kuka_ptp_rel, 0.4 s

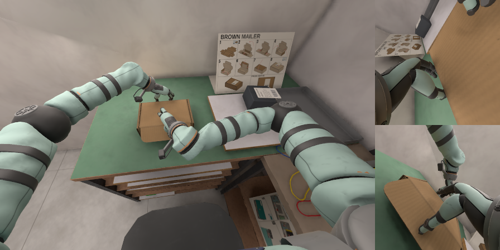R joints 76 37 -80 124 32 -97 119, 477 27 89, 45 17 -88, 82 32 48, 81, tips 14 -11 103, 18 89 104, 4 89 105. L joints 84 31 -67 56 119 -61 -40, 647 28 57, 20 1 -98, -10 100 -1, 45, tips 13 -10 105, 18 -68 105, 4 -67 105. Torso joints 210. Base. Head -8 44. Camera 162 -11 502, 59 -10 -80, -14 -99 2

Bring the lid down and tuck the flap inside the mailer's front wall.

R: PTP_REL {A1 4.55, A2 0.19, A3 6.07, A4 5.23, A5 16.59, A6 -9.27, A7 1.71}
L: PTP_REL {A1 0.08, A2 0.04, A3 -0.01, A4 0.08, A5 -0.01, A6 -0.03, A7 0.11}
L: GRIP(43.7)
L: SET_thumb({thumb_x 1.0, thumb_y 0.1, thumb_z -0.4})
